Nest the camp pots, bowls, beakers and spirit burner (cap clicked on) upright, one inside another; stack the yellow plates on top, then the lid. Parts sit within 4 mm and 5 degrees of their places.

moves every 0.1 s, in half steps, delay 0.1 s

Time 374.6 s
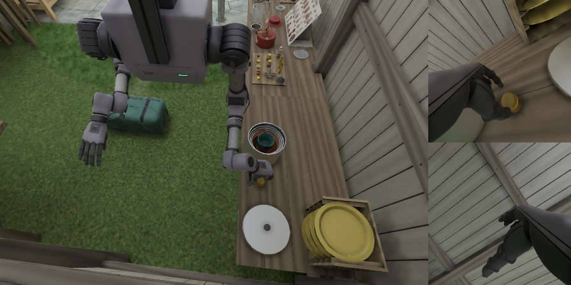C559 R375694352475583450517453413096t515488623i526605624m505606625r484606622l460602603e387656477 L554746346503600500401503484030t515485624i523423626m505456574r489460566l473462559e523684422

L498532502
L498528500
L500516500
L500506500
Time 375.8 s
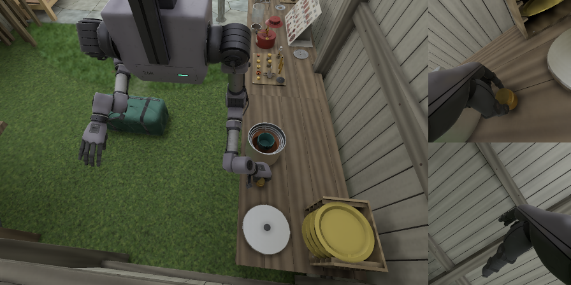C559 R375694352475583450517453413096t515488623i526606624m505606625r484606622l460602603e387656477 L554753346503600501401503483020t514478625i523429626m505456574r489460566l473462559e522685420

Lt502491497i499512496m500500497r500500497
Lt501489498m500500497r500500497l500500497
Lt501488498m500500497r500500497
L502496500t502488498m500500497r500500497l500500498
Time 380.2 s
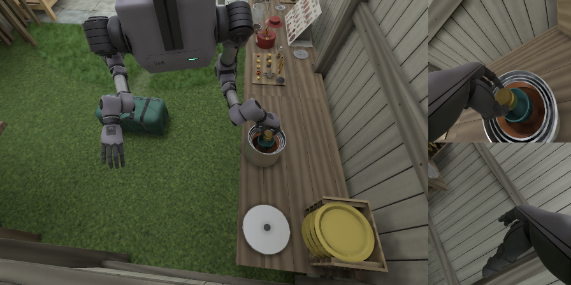C559 R397694350489583445539453421096t515488623i526605624m505606625r484606622l460602603e376656473 L562720393503600501401504483020t514478624i522431626m505455563r488458556l472460551e510680466

L500562500
L500550500t503488498m500500499r500499499l500499500
L500534500
L500516500
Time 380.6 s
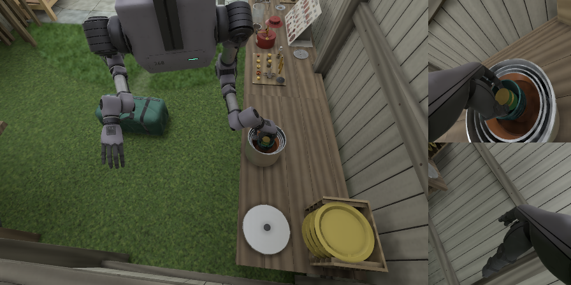C559 R397694350489583445539453421096t515488623i526605624m505606625r484606622l460602603e376656473 L562731393503600501401504483020t515478624i522431626m505455563r488457556l472460551e510680466

hold
hold
Lt502492499i499509498
Lt501497499i500503499
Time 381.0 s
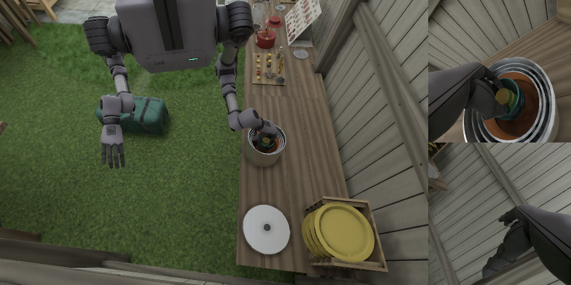C559 R397694350489583445539453421096t515488623i526605624m505606625r484606622l460602603e376656473 L563731393503600501401503483020t515479624i522431626m505455562r488457555l472460551e510680466

Lt500501500i500499500
L498504500
Lt500501500i500498500
Lt500502500
Li500498500
Li500497500
Lt500503500
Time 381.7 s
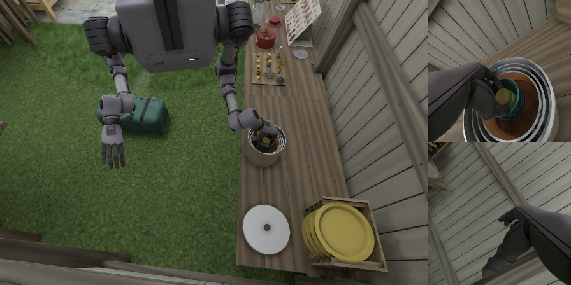C559 R397694350489583445539453421096t515488623i526605624m505606625r484606622l460602603e376656473 L562731393503600501401503483021t515479625i522431626m505455562r488457555l472460551e510680466

Li500496500
hold
Lt501504500
Li501495500
hold
Lt500504499
Li501494500
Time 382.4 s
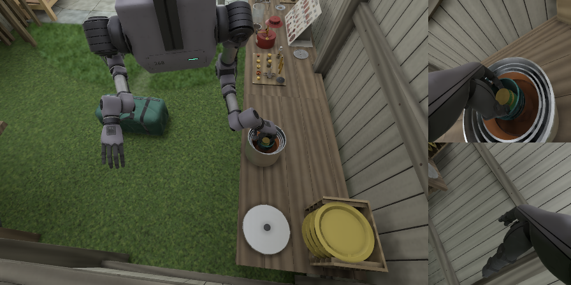C559 R397694350489583445539453421096t515488623i526606624m505606625r484606622l460602603e376656473 L562731393503600501401503483021t516479624i522431626m505455562r488457555l472460551e510680466

L500502502t500505499
L500490502t500505500i501493500
L500474502
L500452500t499506501i501493501
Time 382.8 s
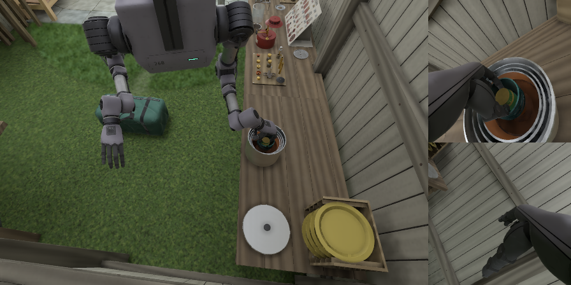C559 R397694350489583445539453421096t515488623i526605624m505606625r484606622l460602603e376656473 L562730393503600501401503483023t516480623i523428625m505455562r488457555l472460551e510680466

L500440500t500497501i500504500m500501511r501503510l501503508
L500446500t500489499i499511498m500501509r500503508l501503507
L500460500t500496500i500502500m500500509r500502508l500502507
L500478500t500498500i500501500
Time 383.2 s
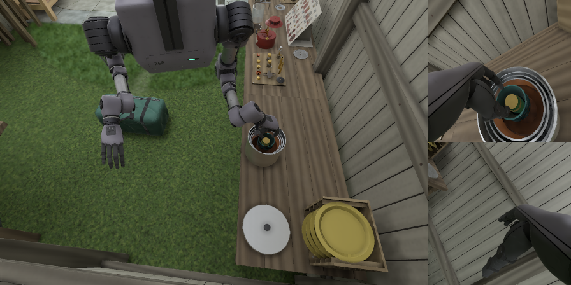C559 R397694350489583445539453421096t515488623i526606624m505606625r484606622l460602603e376656473 L562719393503600501401503483018t515477624i522432625m505457571r489460563l473463557e510680466

Lt499502501i500497501r500500502
hold
Lt500501500
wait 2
L500500498
hold
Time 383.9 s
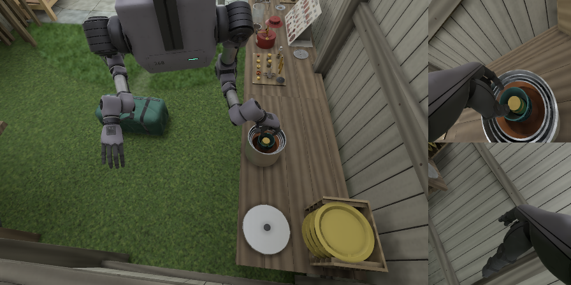C559 R397694350489583445539453421096t515488623i526605624m505606625r484606622l460602603e376656473 L562717393503600501401504483021t515479624i523429626m505456574r489460566l473463560e510680465

L500500498
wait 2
Lt500501500i500498500m500500501
Lt500508501i501490501m500499510
Lt500519502i502478502m500487534
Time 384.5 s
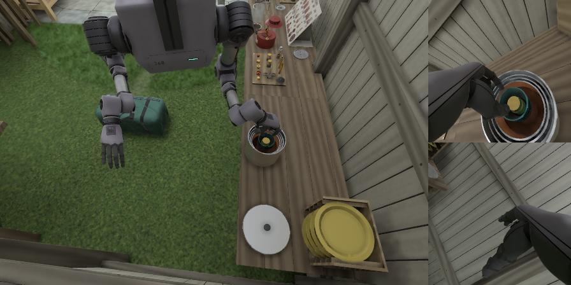C559 R397694350489583445539453421096t515488623i526605624m505606625r484606622l460602603e376656473 L562717393503600501401504483023t515480624i523427626m505456575r489460566l473463560e509680465

Lt500524500i502475500m500457547
Lt500523498i502478497m500443537
Lt500515497m500452515
Lt500508498m500480501
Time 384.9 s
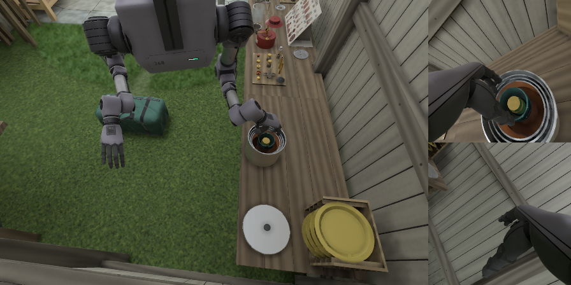C559 R397694350489583445539453421096t515488623i526606624m505606625r484606622l460602603e376656473 L562717393503600501401504483089t515507625i526398626m505408626r489460566l473463560e509680465

Li500498499m500492499
hold
Lt500501500m500497500
hold
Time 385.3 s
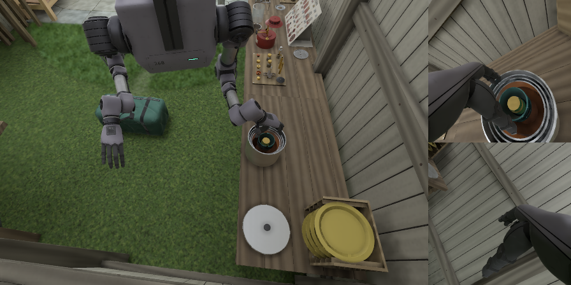C559 R397694350489583445539453421096t515488623i526605624m505606625r484606622l460602603e376656473 L562717393503600501401504483096t515512623i526395624m505395625r489460566l473463560e509680465

L500498500t500494501i499506501m500503500
L500484500t500490501i499510501m500506500
L500474500t500488501i499511501m500509500
L500480500t500489501i499510500m500510500
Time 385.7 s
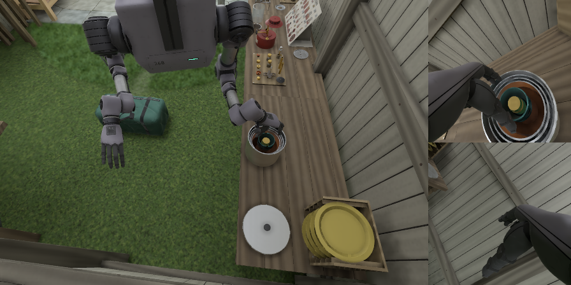C559 R397694350489583445539453421096t515488623i526605624m505606625r484606622l460602603e376656473 L562715393503600501401504483090t515506624i525403625m505399625r489460566l473463560e509681464

L500494500i499510500m500511500
Li499511500m500511500
Lt500499498i499511500m500511500
Lt500495499i499510500m500511500
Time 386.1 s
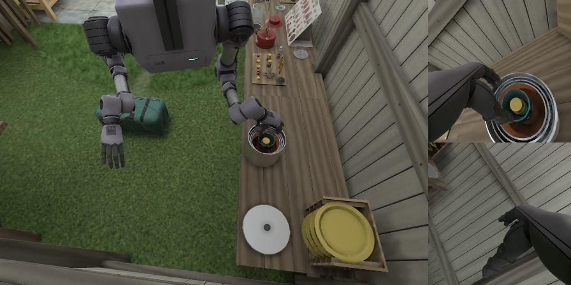C559 R397694350489583445539453421096t515488623i526605624m505606625r484606622l460602603e376656473 L562713393503600501401503483067t515496625i524416625m505413625r489460566l473463560e510681464

Lt500492500i499510500m500511500
Lt500490500i499511500m500511500 B501499498
Lt500489500i499511500m500511500 B503495490
Lt500489500i500505500m500511500 B505489476
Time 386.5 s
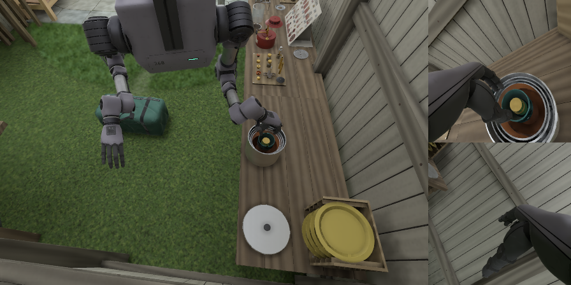C559 R396694350489583446539453421096t515488623i526606624m505606625r484606622l460602603e376656473 L562713392503600501401504484043t515487625i523430625m505427625r489460566l473463560e509681463

Lt500489500i500505500m500505500 B508482461
Lt500489500m500505500 B511475448
Lt500499500m500502500 B514470437
Lt500495499i500504499m500505499r500500499l500500499 B515467431
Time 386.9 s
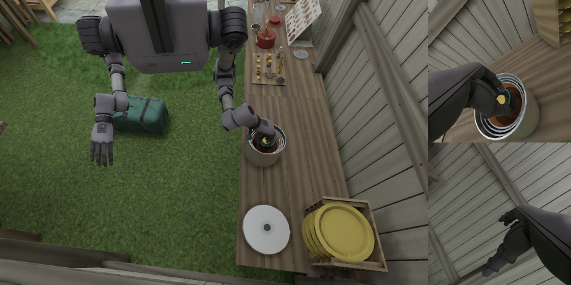C559 R379694353482583447529453417096t515488623i526606624m505606625r484606622l460602603e373656479 L549713375504600501400504496023t515474625i522436625m505435625r489460566l473463560e504681450

Lt500498500i500500499m500501500r500500501l500499500 B515465426
Lt500498500i500500499r500500501l500499500 B515464425
Lt500495499i500501500m500501500r500500499l500500499 B514465429
Lt500498500i500499501m500499500r500500499l500501500 B513469435
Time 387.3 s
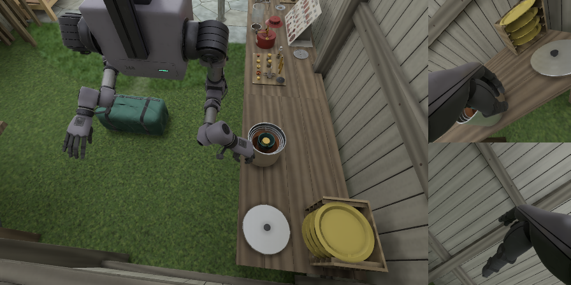C559 R350694364472583452510453412096t515488623i526605624m505606625r484606622l460602603e371656489 L520714349504600500402504518019t515472624i522437624m505437625r489460566l473462559e493681432

Lt500497500m500501500 B512473442
Lt500500501m500499500r500500501l500500501 B510479454
B507485467
Lt500501500 B503492483
